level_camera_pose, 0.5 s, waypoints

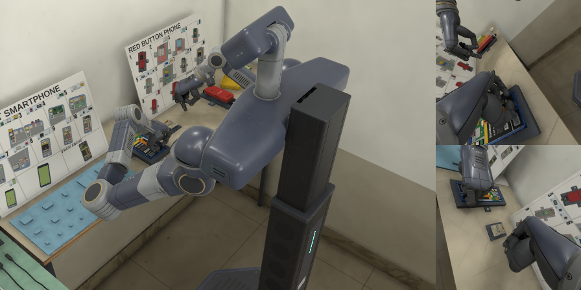R -84 1002 1404, 0 100 0, -100 0 -4, 0, tips 21 44 80, 17 48 125, 6 44 74, -10 40 66, -22 39 60. L -167 1062 1239, 0 100 4, -61 3 -79, 3, tips 18 -33 107, 18 -59 108, 6 -44 65, -10 -42 58, -21 -41 52. Base. Camera 1078, 2 64 77, 100 -4 0
R479750601500600500400500496000t500500500i500500500m500500500r500500500l500500500 L458765560500600504439503421003t500500500i500500500m500500500r500500500l500500500 B500500500

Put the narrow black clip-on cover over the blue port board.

L458766560500600504439503421009t500504501i500496500m500501505r500501503l501501502
